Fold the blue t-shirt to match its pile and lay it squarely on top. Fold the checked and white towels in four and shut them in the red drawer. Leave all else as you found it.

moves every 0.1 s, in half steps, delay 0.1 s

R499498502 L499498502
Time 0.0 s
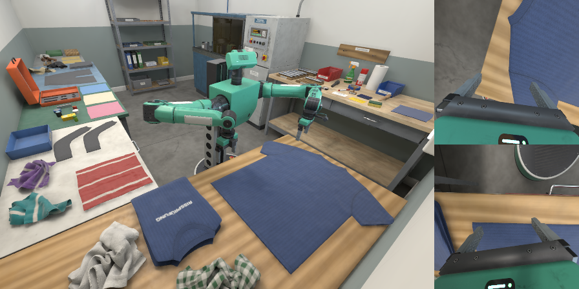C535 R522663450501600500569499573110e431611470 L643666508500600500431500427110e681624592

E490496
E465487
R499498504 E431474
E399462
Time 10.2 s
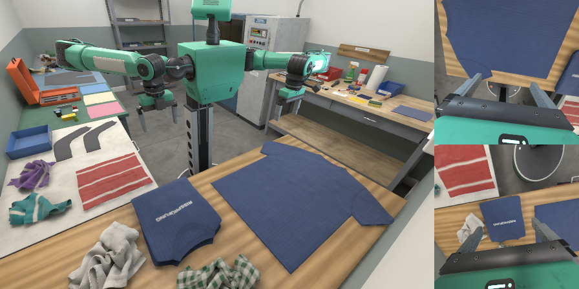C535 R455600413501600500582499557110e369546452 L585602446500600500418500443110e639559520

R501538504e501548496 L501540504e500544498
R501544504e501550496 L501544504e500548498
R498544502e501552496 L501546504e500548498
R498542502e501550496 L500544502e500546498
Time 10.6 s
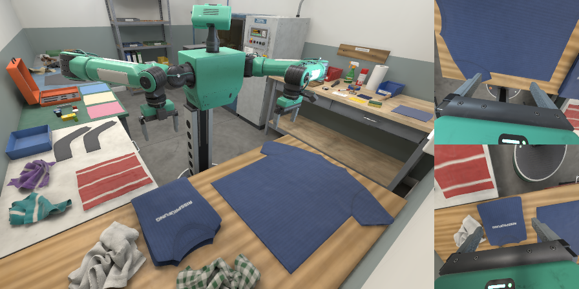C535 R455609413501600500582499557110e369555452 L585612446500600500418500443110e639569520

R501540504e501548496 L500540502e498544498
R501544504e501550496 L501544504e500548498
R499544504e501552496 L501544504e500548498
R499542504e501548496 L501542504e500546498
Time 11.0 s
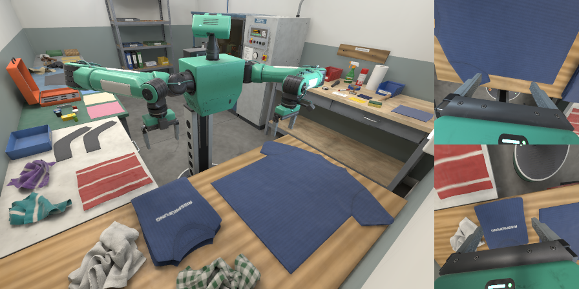C535 R455619413501600500582499557110e369565452 L585621446500600500418500443110e639579520

R501538504e501544496 L500538502e498542498
R501534504e501546496 L500536502e498540498
R500526502e501546496 L500528502e498536498
R498514502e501530496 L501514504e498522498
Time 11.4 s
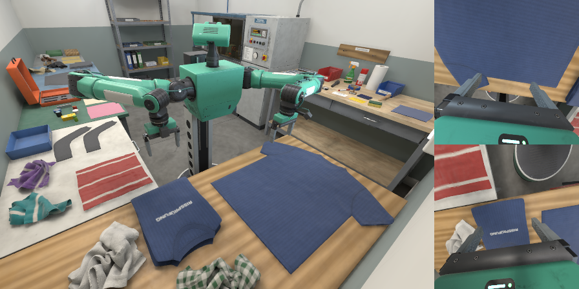C535 R455627413501600500582499557110e369574452 L585630446500600500418500443110e639587520

hold
hold
R501500504
hold
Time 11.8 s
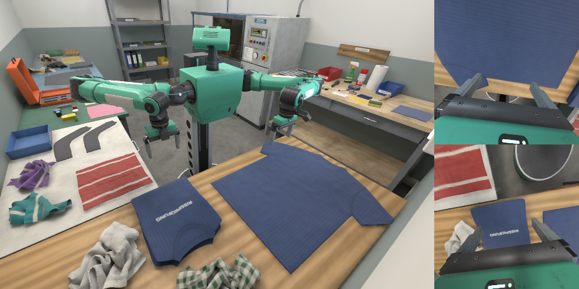C535 R454629413501600500582499557110e369577452 L585632446500600500418500443110e639590520

L500500502
E508499
E531494
E564487
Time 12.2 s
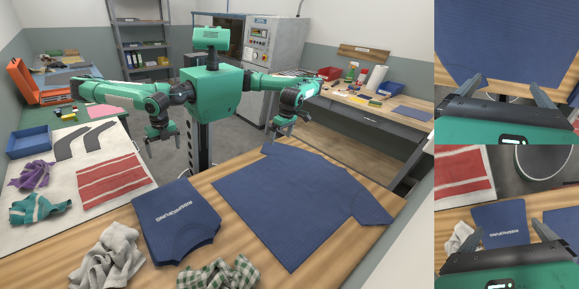C535 R454629413501600500582499557110e369577451 L585632446500600500418500443110e639590520

E597479
E620475
E626473
E615476
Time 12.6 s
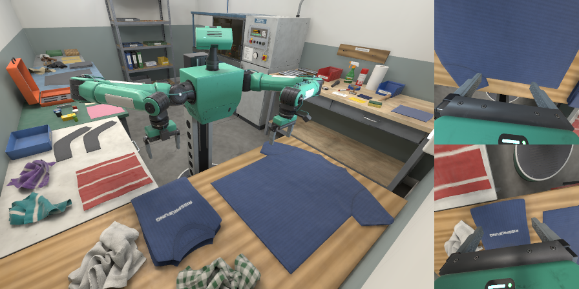C535 R454629413501600500582499557110e369577451 L585632446500600500418500443110e639590520

E586482
E551490
hold
hold
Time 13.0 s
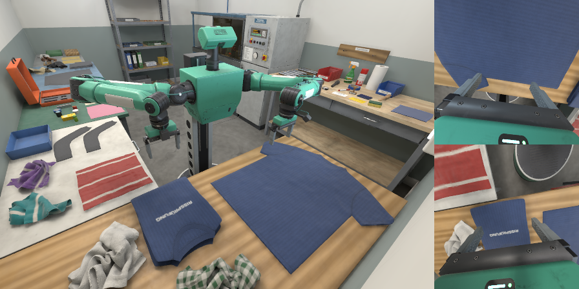C535 R454629413501600500582499557110e369577451 L585632446500600500418500443110e639590520

hold
hold
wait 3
R499500504
R502504504501502498500e499512494
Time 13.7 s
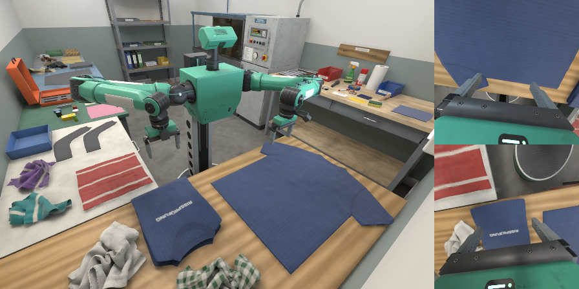C535 R454629413501600500582499557110e369577451 L585632446500600500418500443110e639590520

R503510502501504496500e501524491
R506516502501506496500e497532490
R509520504501506496500e497540488
R514524505502508494500e499546484
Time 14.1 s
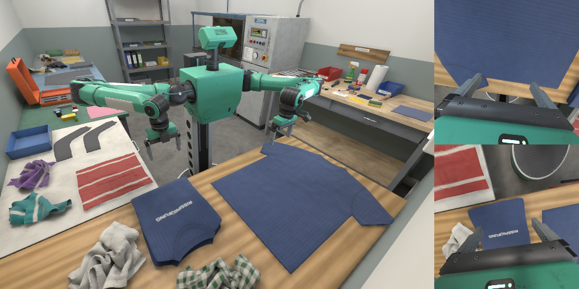C535 R455632413503600501584497554110e369581451 L585632446500600500418500443110e639590520

R520530507503508492500e501554481
R527532507503508492500e505558476
R534534507501506491500e511562471
R543534509501504491500e517562463
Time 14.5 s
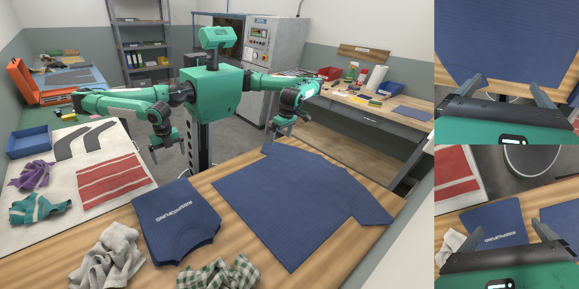C535 R460639414509600503586491549110e369590448 L585632446500600500418500443110e639590520

R551532512502504494500
R558532512502502494500
R562530513e540550452 Le497502500
R567524517499500494500e544538450
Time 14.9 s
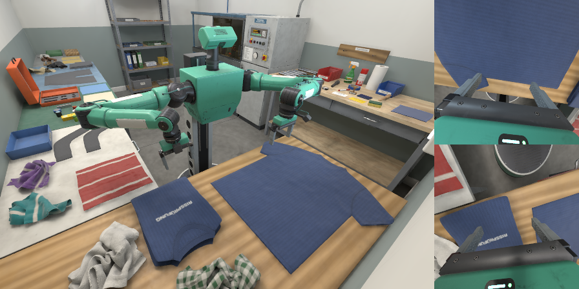C535 R471646415514599504587486548110e374602440 L585632446500600500418500443110e639590520

R573518518496498495500e552532446
R572518520496496499500e559522442
R568514519494496501500e563512444
R565508520492496501500e560502447
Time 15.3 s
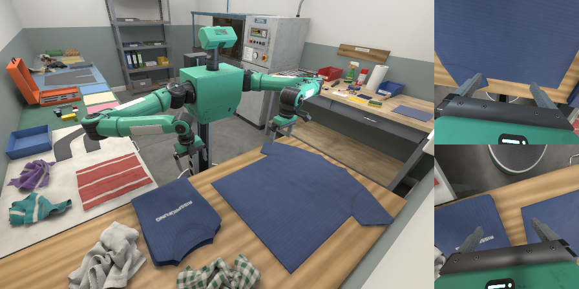C535 R485650419515599502586486549110e384609430 L585632446500600500418500443110e639590520

R560504519492494501500e560496452
R553502516489494502500e561488457
R545500516489494502500e554482463
R539500514489496505500e550476465
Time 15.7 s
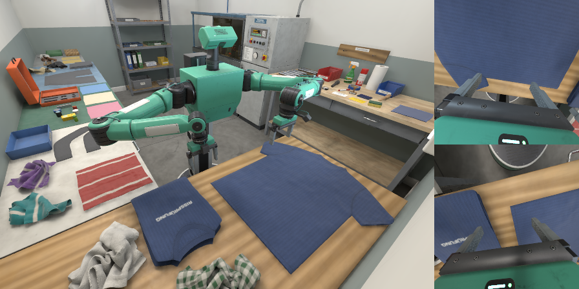C535 R497652422514599496584491553110e396608420 L585632446500600500418500443110e639590520

R533498512489496505500e551478470
R527496510490496503500e539476477
R520498510490498503500e534478480
R515498506493498503500e527486487
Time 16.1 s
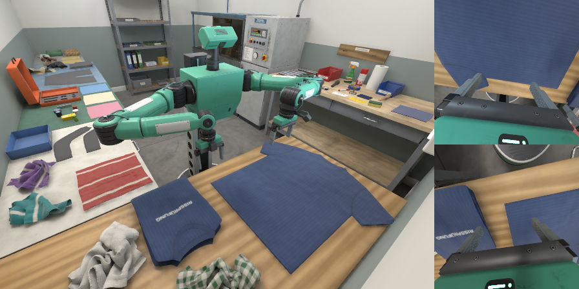C535 R503652424511599489583497556110e405603414 L585632446500600500418500443110e639590520

R512494504494498501500e521488491
Re512492494
R502498504
hold
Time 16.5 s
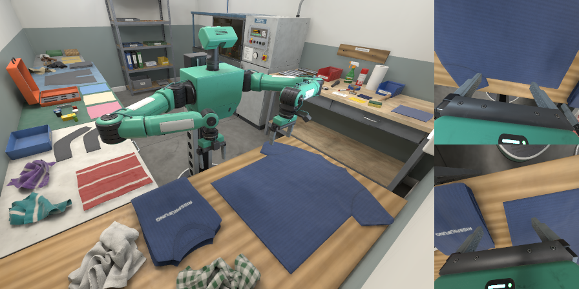C535 R505651424510598486582500557110e409600412 L585632446500600500418500443110e639590520

R500498503
R500498503499500502500
R500498503499500502497 L501500506500500500497
R500502503 L503508517
R503508502500500500493 L505518534500500500493
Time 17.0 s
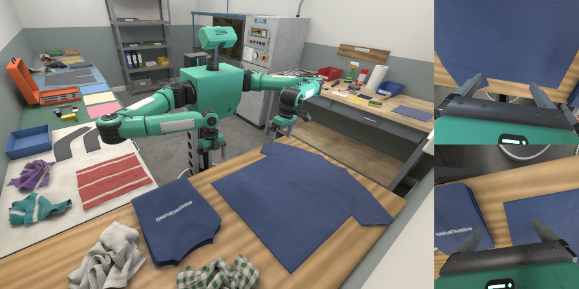C535 R505652424510598486582500557107e410600412 L585632446500600500418500443107e639590520

R505516504 L510530554
R506520505500500500493 L513540571500500500493
R504522505 L513548581
R504524505500500500493 L513548581500500500493
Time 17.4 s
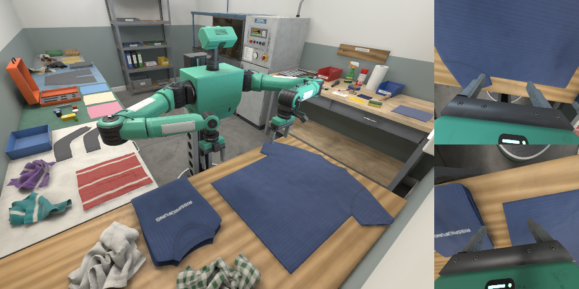C535 R506655424510599486582500557093e410601411 L587638455500600500418500443093e644594527

R505524504 L511548580
R505524504500500500493 L513546581500500500493
R505524504 L513548581
R506522505498500499493 L513548581502500501493
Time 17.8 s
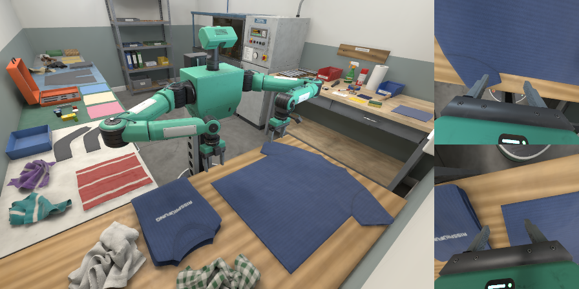C535 R507660425510599486582500557079e411604411 L589648472501600499418500443079e650600541

R506522505 L511548580e519522573
R505524504500500500493 L511546580500500500493e515520575
R505524504 L511546580500500500500e512520578
R504524505499500502493 L511548580500500500493e510520581
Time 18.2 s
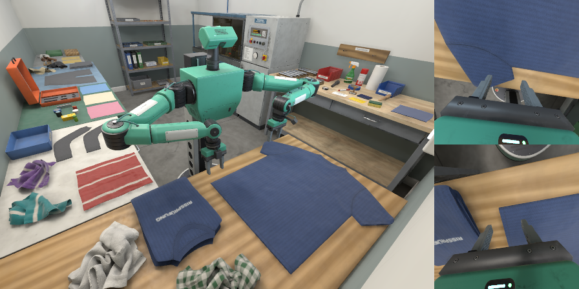C535 R509665425510598486582500557065e413606410 L592659488500600499418500443065e654604557

R504524505 L512548578
R505522504500500500497 L512546578502500501497
R503518502 L509538566
R502514501 L506528549
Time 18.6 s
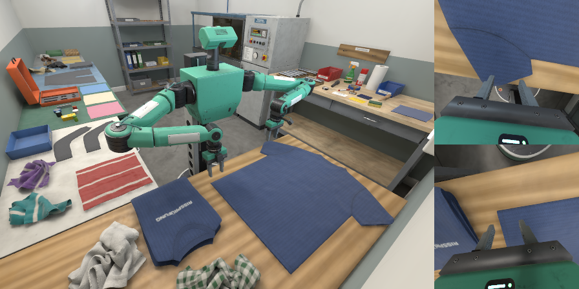C535 R510671426509599486582501557055e415608409 L594669504500600500418500443055e655608574

L504514525
R500502500 L500504510
hold
hold
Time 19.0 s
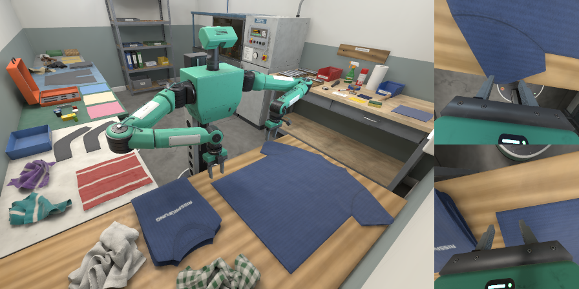C535 R510673425509599486582500557055e416609409 L595673511500600500418500443055e655610581

hold
hold
R498496503 L499498502
hold
R498496503
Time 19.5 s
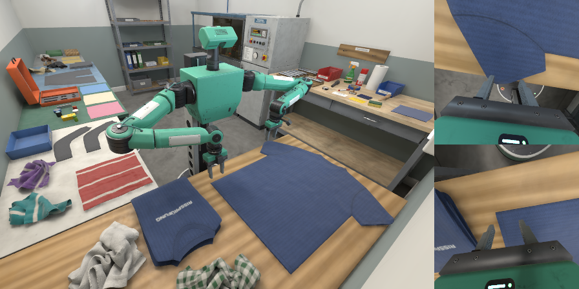C535 R510672426509599486582500557055e416609409 L595673511500600500418500443055e655610581

L499498502
hold
hold
R500510503e507496497 L499508504
R502522504498500499496e511506498 L500522507
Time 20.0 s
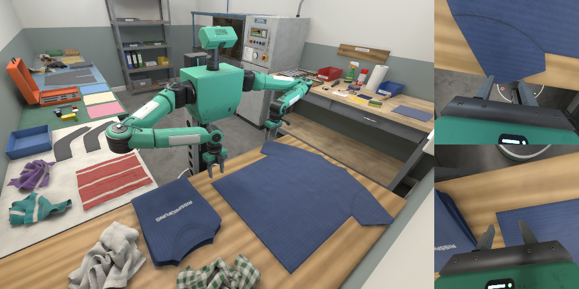C535 R510672426509599486582500557055e415609409 L595673511500600500418500443055e655610581

R506536505e512516497 L500536510
R506546505 L499544512498500499500
R506542505 L499540509
R504530505 L500530507
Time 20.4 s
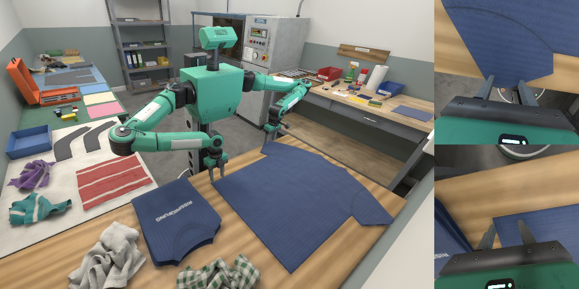C535 R511681426510598485582500557051e417612409 L595681513500600500418500443055e654613583

R502514504 L499514504
L498504503
hold
hold
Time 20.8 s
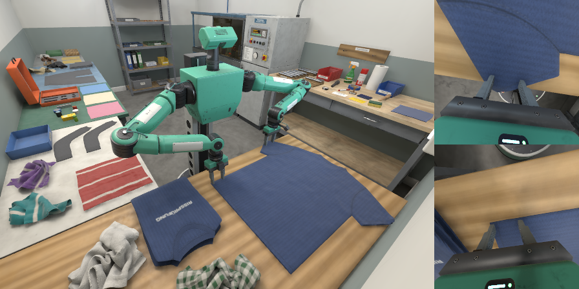C535 R512684427510598485582500557051e419614409 L595684513500600499418500443055e654614583

hold
hold
R500498500
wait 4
R497500500 L499500502
R497502500 L500504500501502498500
R499504502 L500506500
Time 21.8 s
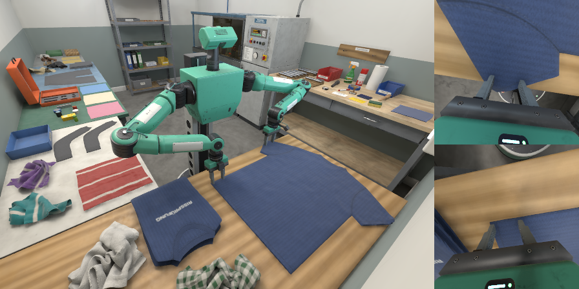C535 R512683427510598485582500557051e419614409 L595684513500600499418500443055e654614583

R500506500 L499504502502500501500
R500504500 L499504502
R499504502501498498497 L499504502
R499504502501498498509 L499504502
